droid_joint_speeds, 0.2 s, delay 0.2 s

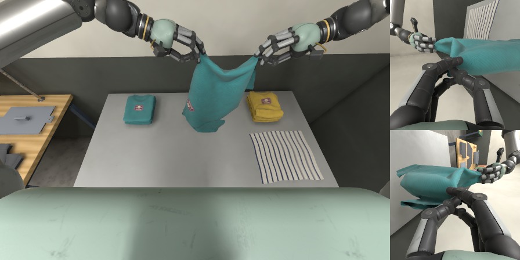R joints 85 63 -66 90 -71 50 44, 554 -215 1366, 0 88 -47, 1 47 88, 0, tips 0 2 141, 23 -7 141, 0 16 149, -23 -7 141. L joints 95 47 -85 103 -38 32 79, 554 -8 1376, 1 -88 -47, -1 47 -88, 0, tips 0 -2 140, 23 6 141, 0 -16 149, -23 4 141. Torso joints 939. Base. Head 0 60. Camera 123 -1 1649, 49 0 -87, 0 -100 0

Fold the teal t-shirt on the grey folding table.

[-0.09, 0.03, -0.07, -0.01, 0.07, 0.00, -0.09, 1.00, 0.000, 0.000, 0.000, 0.000, 0.000, 0.000, 0.000, 0.000, 0.000, 0.000, 0.000, 0.000, -0.07, -0.32, 0.02, -0.09, 0.04, -0.23, 0.08, 1.00, 0.000, 0.000, 0.000, 0.000, 0.000, 0.000, 0.000, 0.000, 0.000, 0.000, 0.000, 0.000, 0.001, 0.000, 0.000, 0.00, 0.00, 0.00]
